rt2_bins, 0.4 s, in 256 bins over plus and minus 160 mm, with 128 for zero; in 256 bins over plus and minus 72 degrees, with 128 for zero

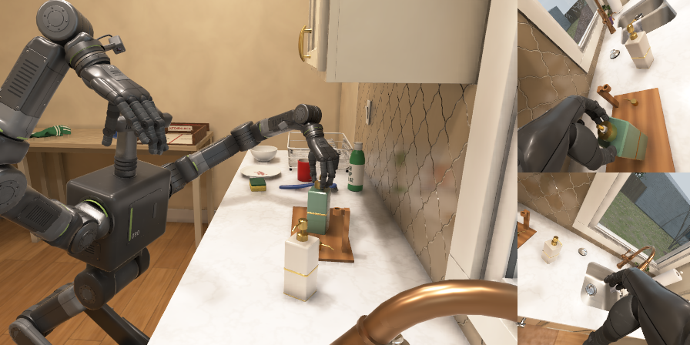R 372 -339 399, 0 0 -100, 100 0 0, 96, tips 15 -12 123, 21 106 124, 4 106 125, -13 107 122, -28 104 102. L 598 243 173, 2 -1 -100, -70 71 -2, 42, tips 14 -18 124, 24 -75 125, 6 -75 125, -10 -40 66, -22 -39 58. Base. Camera 812 -887 546, -33 90 -29, 94 35 0

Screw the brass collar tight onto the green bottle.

0 128 128 128 128 128 128 0 128 128 128 128 128 128 128 128 128 128 128 128 128 128 128 128 127 128 128 128 201 145 128 128 128 128 128 128 128 128 128 128 128 128 129 128 129 128 128 128
